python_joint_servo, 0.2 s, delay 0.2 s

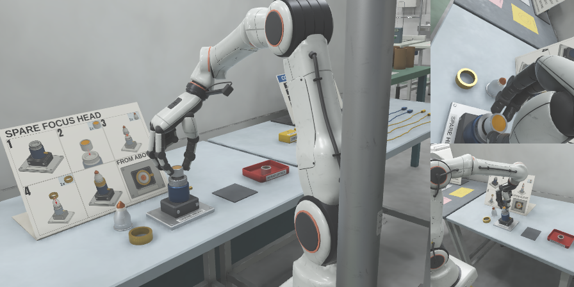R joints 22 14 96 12 89 -128, 573 -69 143, -1 0 -100, 38 93 -1, 26, tips 21 42 176, 33 89 178, 9 89 178, -15 60 80, -31 59 72. Torso joints 433. Base. Camera -292 634 543, 68 -67 -30, -71 -70 -5
arm.servo_j([0.392, 0.243, 1.673, 0.212, 1.553, -2.241])
arm.gripper.move(0.026)
arm.move_thumb(0.021, 0.042, 0.176)
arm.move_index(0.033, 0.089, 0.178)
arm.move_middle(0.009, 0.089, 0.178)
arm.move_ring(-0.015, 0.060, 0.080)
arm.move_little(-0.031, 0.059, 0.072)
torso.move(0.433)
base.move(0.000, 0.000, 0.000)

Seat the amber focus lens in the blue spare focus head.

arm.servo_j([0.393, 0.244, 1.690, 0.221, 1.536, -2.246])
arm.gripper.move(0.011)
arm.move_thumb(0.022, 0.055, 0.172)
arm.move_index(0.032, 0.082, 0.176)
arm.move_middle(0.009, 0.082, 0.176)
arm.move_ring(-0.014, 0.060, 0.080)
arm.move_little(-0.030, 0.059, 0.073)
